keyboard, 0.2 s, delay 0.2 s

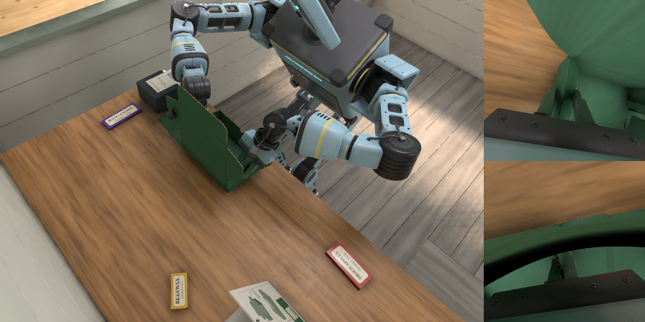R -100 924 773, -7 100 -6, -68 0 73, 2. L 59 880 610, -44 88 -19, -67 -18 72, 31. Base. Camera 939, 6 81 59, 100 -7 0

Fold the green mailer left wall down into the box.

R> x2 L> d1 f2 s1 k3 x13
